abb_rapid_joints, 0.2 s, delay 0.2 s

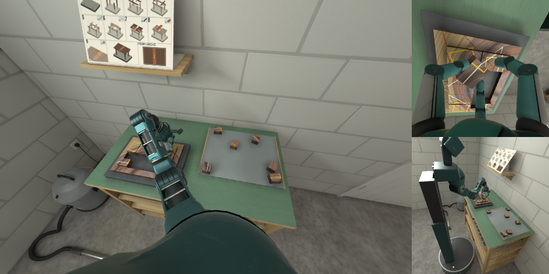R joints -43 45 78 -33 -106 -136, 486 305 135, -14 -6 -99, -94 31 11, 54, tips 0 -33 152, 34 20 152, -29 17 153. Torso joints 691. Base. Camera 107 16 733, 64 13 -76, 20 -98 0
MoveAbsJ [-42.6,44.9,78.1,-32.8,-106.4,-136.0], vmax, fine, tool0;
g_MoveTo 54.0;
Set_thumb [0.0,-32.8,151.8];
Set_index [34.2,19.8,152.4];
Set_middle [-29.0,16.8,153.1];
Set_torso [690.6];
Set_base [0.0,0.0,0.0];

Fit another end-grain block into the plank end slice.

MoveAbsJ [-54.8,42.8,79.7,-31.1,-103.7,-159.8], vmax, fine, tool0;
g_MoveTo 39.2;
Set_thumb [0.0,-27.8,151.1];
Set_index [34.4,20.1,152.5];
Set_middle [-23.1,13.1,151.5];
